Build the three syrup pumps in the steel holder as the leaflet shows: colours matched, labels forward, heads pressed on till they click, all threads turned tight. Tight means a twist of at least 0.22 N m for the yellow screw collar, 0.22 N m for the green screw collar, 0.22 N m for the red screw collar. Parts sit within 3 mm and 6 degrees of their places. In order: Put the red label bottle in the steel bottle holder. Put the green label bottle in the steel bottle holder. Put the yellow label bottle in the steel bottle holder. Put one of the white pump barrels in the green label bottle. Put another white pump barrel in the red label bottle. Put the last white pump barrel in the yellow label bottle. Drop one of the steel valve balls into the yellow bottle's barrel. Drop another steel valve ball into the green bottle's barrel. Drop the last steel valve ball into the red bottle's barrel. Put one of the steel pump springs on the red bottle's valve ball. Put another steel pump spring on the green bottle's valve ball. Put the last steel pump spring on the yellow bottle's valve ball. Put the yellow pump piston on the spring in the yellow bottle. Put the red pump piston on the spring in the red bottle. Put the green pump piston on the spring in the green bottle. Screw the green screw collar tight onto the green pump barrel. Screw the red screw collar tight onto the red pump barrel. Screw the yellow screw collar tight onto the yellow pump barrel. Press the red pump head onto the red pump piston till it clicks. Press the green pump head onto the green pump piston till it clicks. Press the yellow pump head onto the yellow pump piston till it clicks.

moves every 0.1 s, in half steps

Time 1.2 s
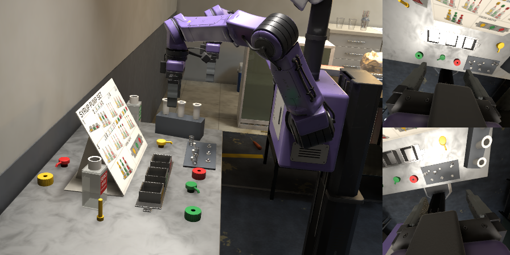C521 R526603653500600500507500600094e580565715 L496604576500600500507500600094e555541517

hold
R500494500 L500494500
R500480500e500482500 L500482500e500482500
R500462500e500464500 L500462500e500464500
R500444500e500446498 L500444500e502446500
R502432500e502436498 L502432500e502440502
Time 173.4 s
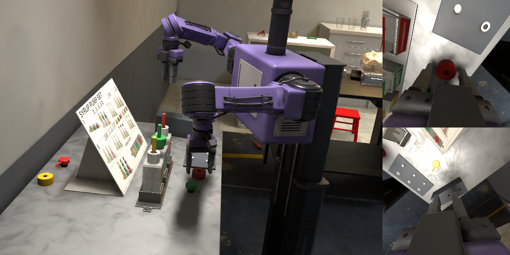C521 R487616679500600500420500561032e549582732 L521675599500600500599500517066e513586523

hold
hold
hold
hold
L500500500500500500460
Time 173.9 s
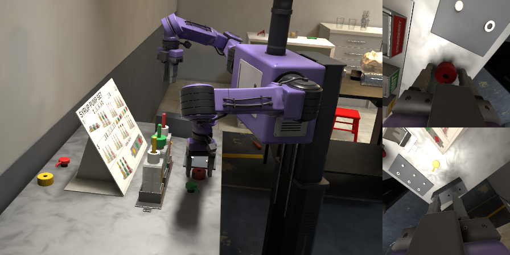C521 R487616679500600500420500560032e549582732 L521677599500600500599500517064e513587523

L500500500500500500460
L500500500500500500460
L500500500500500500490
L500496500500498500490
L500480500502492500490
L500460502502478500500
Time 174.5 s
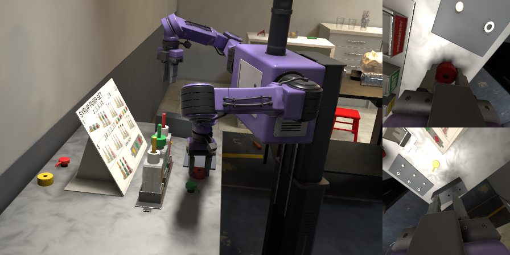C521 R487616679500600500420500561032e549583732 L521676599500600500598500518047e513587523

L497428512500446500500e500444504
L492404525500414500500e501422516
L485386541500388500500e503408532
L476378554500374498500e508398544
L469378563500366498500e514394553
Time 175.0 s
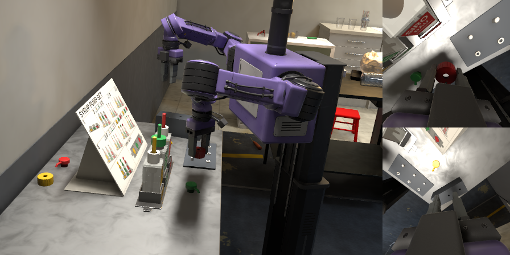C521 R487616679500600500420500560032e549582732 L519657605500600500569500572047e513572526

L461380565500364498500e523392558
L453382566500362500500e529398560
L447384565500362500500e535402561
L437386559502362500500e539412559
L428390552502364500500e543418557
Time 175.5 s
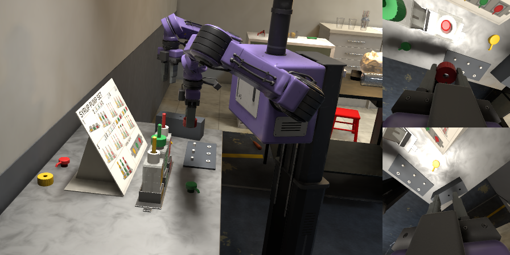C521 R487616680500600500420500561032e549582732 L509634617500600500484500599047e518552538

L415396535502364500500e544428547
L407404514500364500500e541438537
L404424480500368500500e535450515
L412448451500376500500e530460498
L431478439500398502500
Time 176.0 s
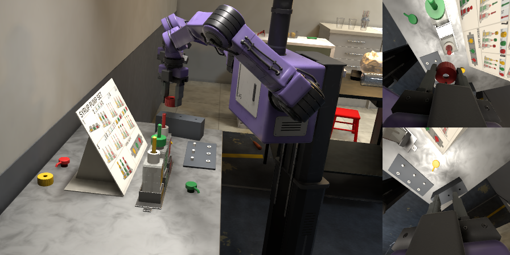C521 R487616680500600500420500560032e549582732 L491619616501600500413501550047e526541544

L453498444500422502500
L477508460500452502500e520476498
L488508477500472500500e518480505
hold
hold
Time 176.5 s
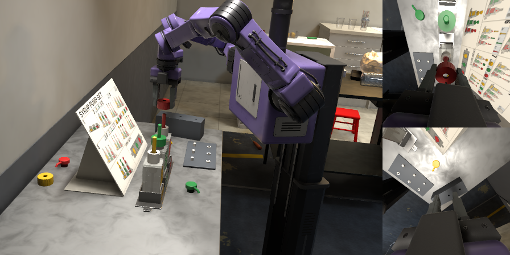C521 R487616680500600500420500561032e549583732 L487620610500600500403500523047e530536543

hold
hold
hold
hold
L504514500
L504528502
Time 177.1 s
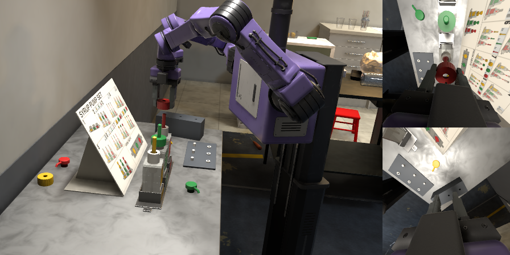C521 R487616679500600500420500561032e549583732 L487620610500600500403500523047e530536544

L504542500
L502544500
L502546500
L502544500
L502544500e486516505
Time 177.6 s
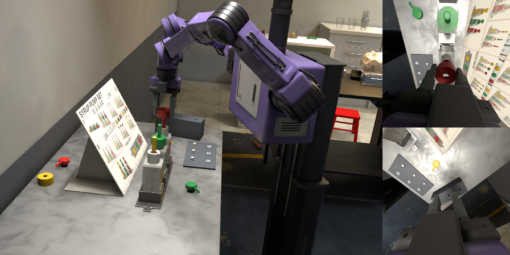C521 R487616679500600500420500560032e549583732 L487628610501600500403500523047e528538545

L500544500500500502500e486518505
L500544500
L500544500
L500542500
L500538500
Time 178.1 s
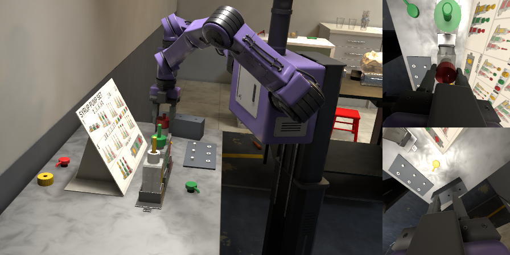C521 R487616679500600500420500561032e549583732 L487637610500600500403500523047e526542547

L502528500
hold
hold
hold
hold
L500500500500508500500
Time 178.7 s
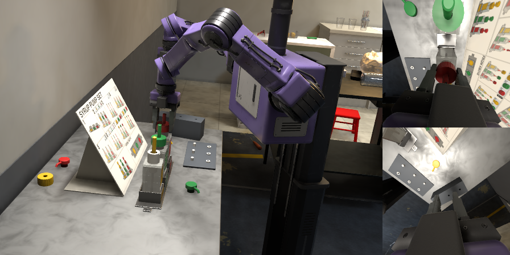C521 R487616679500600500420500560032e549583732 L488640610500600500403500523047e525543548

L500502500500544500500
L500502500500588500500
L500502498500622500500
L500502498500640500500
L500502498500646500500
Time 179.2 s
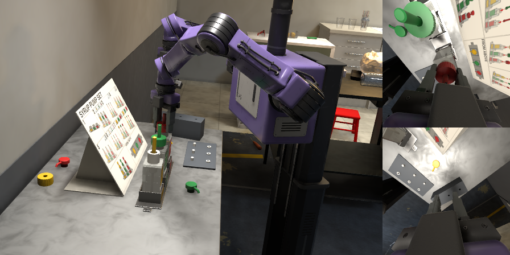C521 R487616679500600500420500560032e549583732 L487640610500600500428500569047e522547544

L500502500500648500500
L500502500500648500500
L500502500500646500500
L500502500500646500500
L502502500500648500500
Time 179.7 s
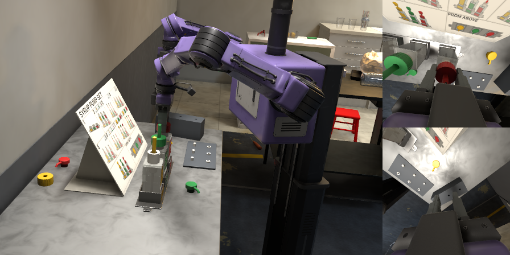C521 R487616679500600500420500561032e549583732 L487640610499600500518500598047e517555538

L502502500498648500500
L502502500498648500500
L500502498498648500500
L500502498498648500500
L500502498498648500500
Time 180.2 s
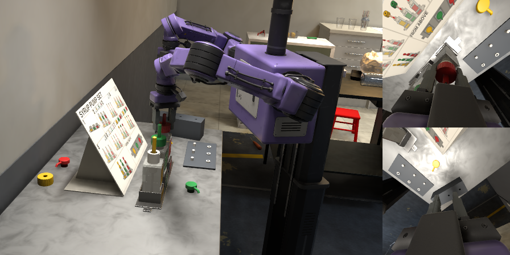C521 R487616680500600500420500561032e549583732 L487641610500600501592500539047e514563533

L500502498498648500500
L500502498498648500500
L500502498500648500500
L500502498500648500500
L500502498500648500500
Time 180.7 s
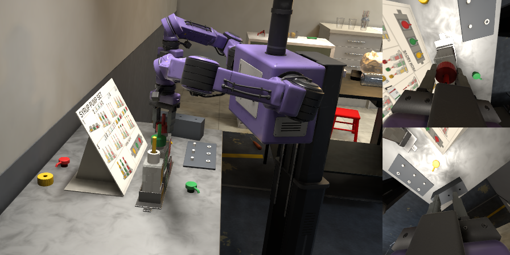C521 R487616680500600500420500561032e549583732 L487641610500600500583500444047e513572531

L500502498500648502500
L500502498500648502500
L500502500500648502500
L500502500500648500500
L500502500500648500500
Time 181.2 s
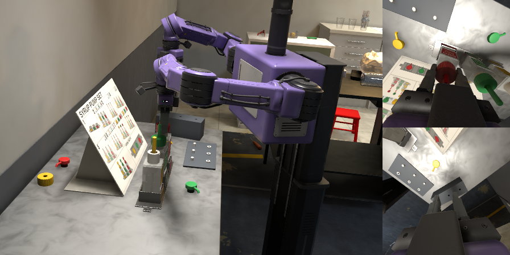C521 R487616679500600500420500560032e549583732 L488641610500600500498500400047e512579530

L500502500500648500500
L500502500500648502500
L500502500500648502500
L500502500500648502500
L500502500500646500500
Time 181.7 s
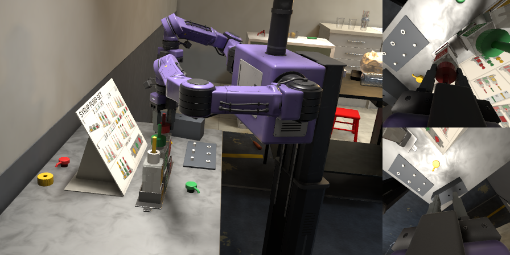C521 R487616679500600500420500560032e549583732 L488641610500600500415500447047e512587529

L500502500500638500500
L500502500500624500500
L500502500500604500500
L500502500500582500500
L500502500500554500500
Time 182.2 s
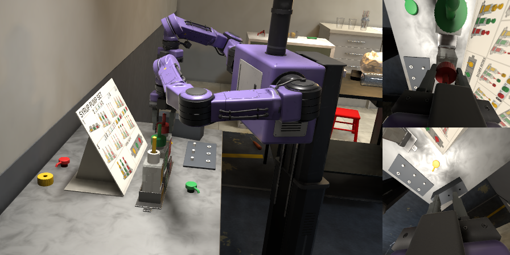C521 R487616679500600500420500561032e549583732 L487641610500600500403500524047e512593530

hold
hold
hold
hold
hold
L500502500500500500512e502520504
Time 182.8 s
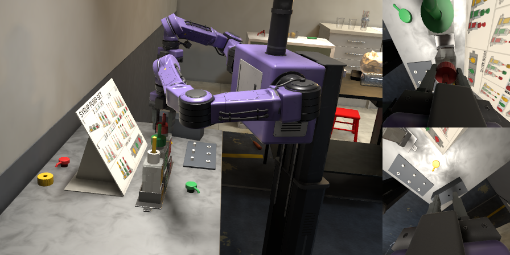C521 R487616679500600500420500561032e549583732 L487641610500600500407500536047e512594530

hold
hold
L500500500
L500500500500474500500
L502500500500428500500e498474494
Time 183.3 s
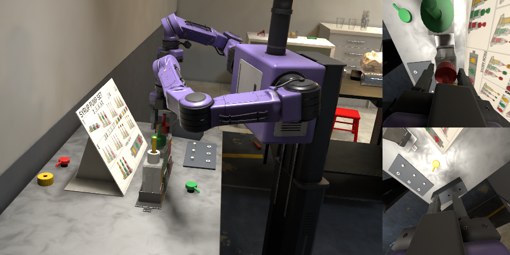C521 R487616679500600500420500560032e549582732 L487642610500600500406500535059e512596530

L500500500500384500500
L500498500500356500500e496448496
L500498500500346500500
L500498500500342500500e500444496
L500500500500340500500
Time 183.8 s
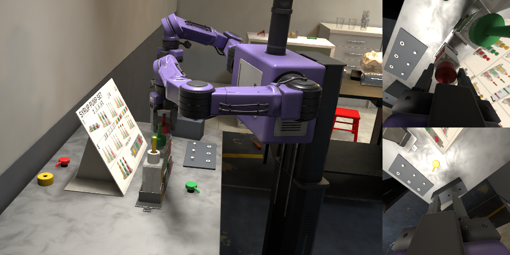C521 R487616679500600500420500560032e549582732 L487642610500600500413500450059e512586530

L500500500500340500500e502442502
L500500500500340500500
L500498498500340500500e505442508
L500498498500340500500
L500498498502340500500e509440509
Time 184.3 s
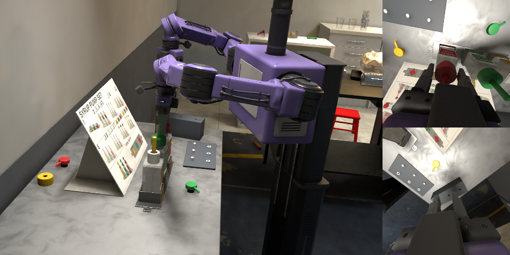C521 R487616679500600500420500561032e549583732 L487642610500600500503500400059e512574531

L500500500502342500500e511440511
L500500500502342500500
L500500500500342500500e514440523
L500498500500340498500
L500498500500340498500e518440529
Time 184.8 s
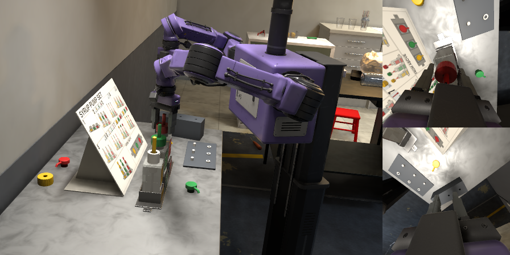C521 R487616679500600500420500560032e549582732 L487642610500600500589500454059e515562534

L500498500500340500500
L500500500500340500500e525442534
L500500500500340500500
L500500500500340500500e529446540
L500498500500340500500
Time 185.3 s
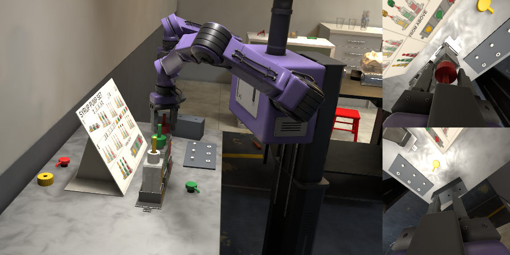C521 R487616679500600500420500561032e549582732 L488642610500600500583500556059e520551541

L500498498500340500500
L500498498500342500500e538450551
L500500498502342500500e536458547
L500500498502342500500e525474532
L500500498500340500500e513488515
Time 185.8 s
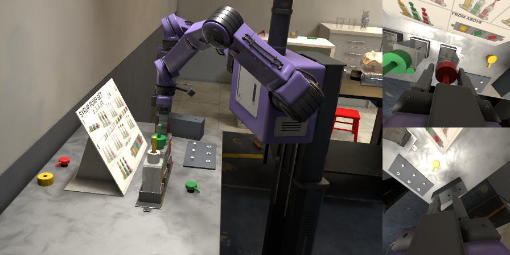C521 R487616680500600500420500560032e549582732 L488642610500600500491500600059e526541551

L500498500500340500500e507496507
L500500500500340500500e500500502
L500500500500340500500e500500500
L500500500500366500500e500500500
L500500500500412500500
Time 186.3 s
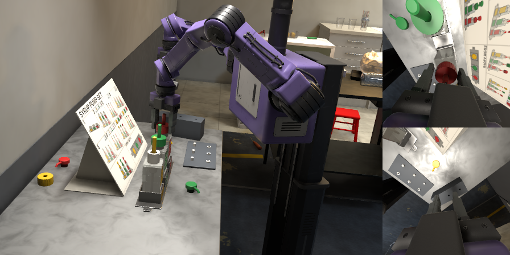C521 R487616679500600500420500560032e549582732 L487642610500600500409500541059e527541552

L500500500500456500500
hold
hold
hold
hold
L500500500500500500460
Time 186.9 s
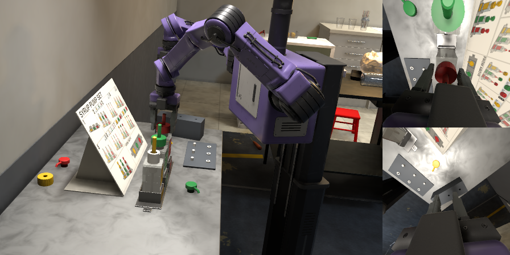C521 R487616679500600500420500561032e549583732 L487642610500600500403500523059e527541552

L500500500500500500460
L500500500500500500460
L500500498500500500490
L500502498500500500490
L500502498500500500490
L500504500
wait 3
L500502500500526500500
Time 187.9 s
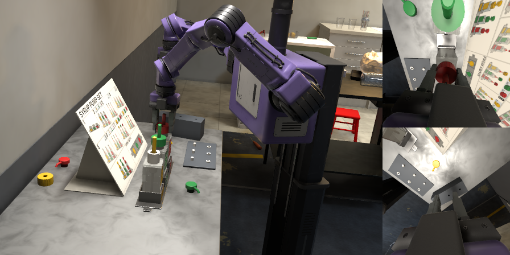C521 R487616679500600500420500560032e549583732 L487642610500600500403500523046e527541552

L500502500500568500500
L500504500500610500500
L500504498500638500500
L500502498500648500500
L500502498500652500500
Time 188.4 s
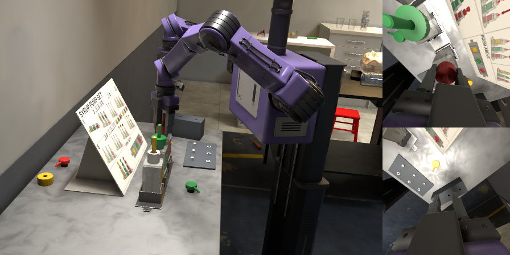C521 R487616679500600500420500561032e549583732 L487642610500600500436500577046e523545547

L500502500500654500500
L500502500500654500500
L502502498500654500500
L502502498500652500500
L502502498500652500500
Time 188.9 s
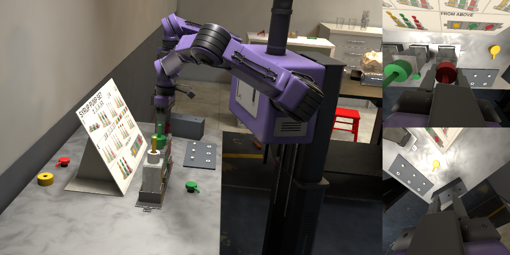C521 R487616680500600500420500561032e549583732 L487642610499600501532500595046e518553539

L500502498498652500500
L500504498498652500500
L500502498498652500500
L500502498498652500500
L500502498498652500500
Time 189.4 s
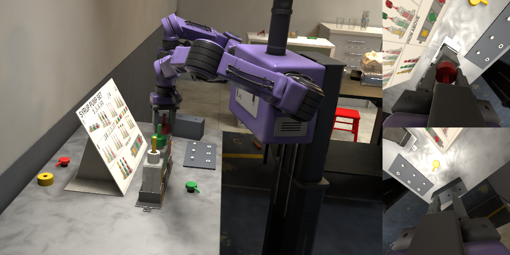C521 R487616680500600500420500561032e549583732 L487642610500600501598500522046e515562534

L500502498498652500500
L500502498500652500500
L500502498500652500500
L500502498500652500500
L500502500500654500500
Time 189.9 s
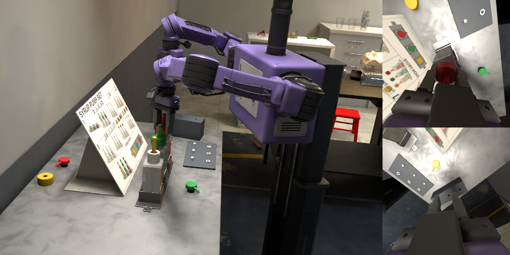C521 R487616680500600500420500560032e549583732 L487642610500600500570500429046e513571531

L500502500500654500500
L500502500500652500500
L500502498500652500500
L500502498500652500500
L500502498500652500500
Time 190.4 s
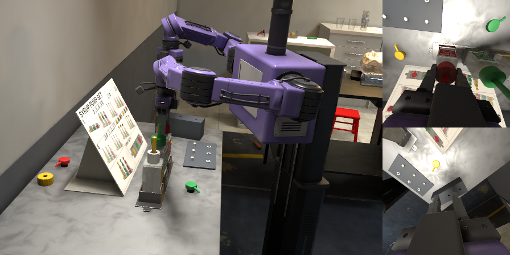C521 R487616680500600500420500560032e549583732 L487642610500600500475500403046e512579530

L500502498500652500500
L500502500500652500500
L500502500500652500500
L500502500500652500500
L500502500500638500500
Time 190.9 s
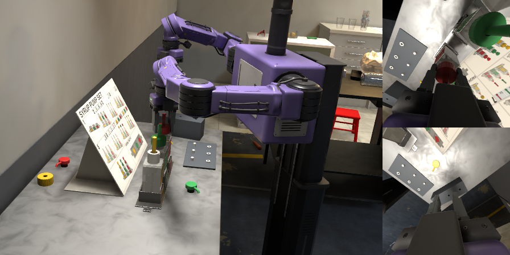C521 R487616679500600500420500561032e549583732 L487643610500600500405500470046e512587530

L500502500500612500500
L500502500500580500500
L500502500500554500500
L500502500500534500500
hold
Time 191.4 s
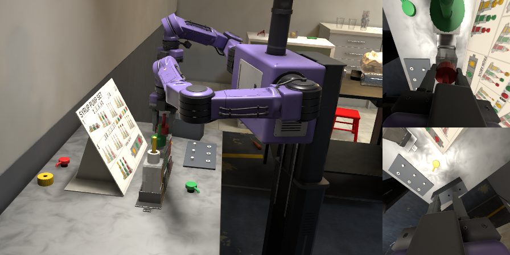C521 R487616679500600500420500560032e549583732 L487643610500600500403500525046e512591530

hold
hold
L500500500500498500500
hold
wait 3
L500500500500500500518
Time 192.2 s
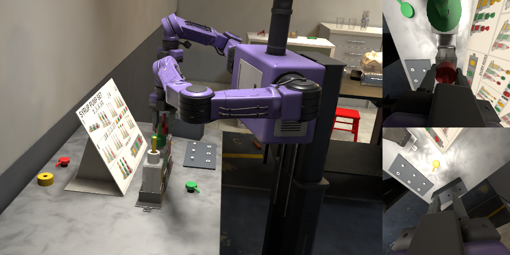C521 R487616679500600500420500561032e549583732 L487643610500600500404500527046e512591530

hold
hold
hold
L500490500
L500470500
L500436498
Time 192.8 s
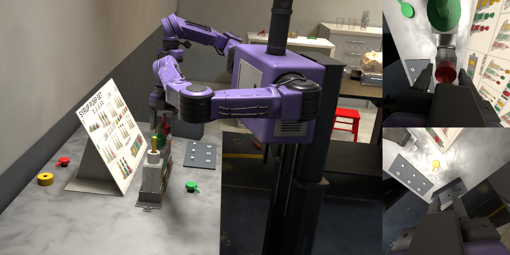C521 R487616679500600500420500561032e549583732 L487642610500600500404500527064e512590530

L500398498e498438504
L507372489500480500500
L520364474500446500500
L540372451500412500500
L560390425500386500500e546370424
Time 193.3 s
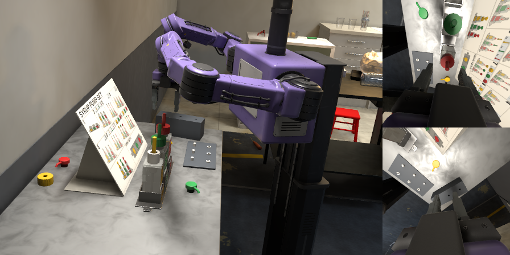C521 R487616680500600500420500560032e549582732 L489620607500600501400500507064e513573527

L576414401500372498500e566378398
L587440387500366498500e581394387
L593472380500364498500e591414384
L591508382500366498500e593438388
L578536401500380496500e581462407
